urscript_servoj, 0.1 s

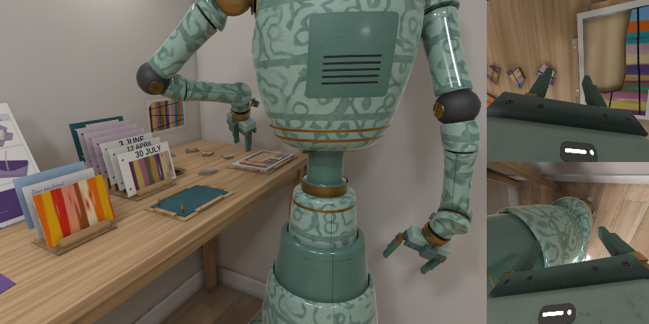R joints -27 7 2 35 137 -36 79, -11 -253 568, 38 31 -87, -15 -91 -39, 110. L joints 13 53 -58 125 36 -84 39, 324 228 864, 42 -2 -91, -72 -61 -32, 58. Torso joints 438. Base. Camera -863 228 1139, 96 0 -28, -1 -100 -2
servoj([-0.4675, 0.1247, 0.0384, 0.6148, 2.3864, -0.6308, 1.3847]) # right
rq_move(0) # right
servoj([0.2278, 0.9180, -1.0206, 2.1781, 0.6204, -1.4615, 0.6885]) # left
rq_move(119) # left
set_torso([0.438])
set_base([0.000, 0.000, 0.0000])

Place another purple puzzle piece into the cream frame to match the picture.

servoj([0.1257, 0.9717, -0.8890, 2.1747, 0.6257, -1.4499, 0.9900]) # left
set_base([0.000, 0.000, -0.0006])
